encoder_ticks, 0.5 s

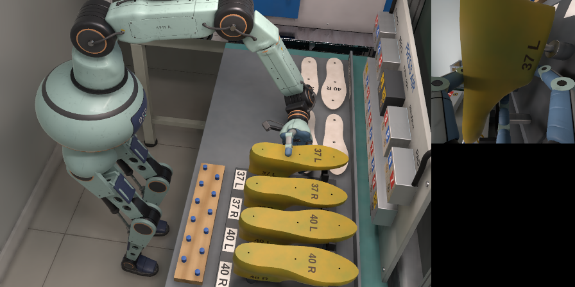R joints -6 68 75 -83 89 -11, 551 -190 108, 0 -100 -10, 32 9 -94, 79, tips 0 -64 146, 52 30 147, -16 12 145. Torso joints 287. Base. Camera 484 -1076 1137, -11 67 -74, 99 17 0
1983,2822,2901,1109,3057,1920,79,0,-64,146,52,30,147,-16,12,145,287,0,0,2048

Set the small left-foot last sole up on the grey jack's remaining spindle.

1982,2826,2909,1095,3055,1979,64,0,-31,143,35,10,146,-6,-11,135,288,0,0,2048
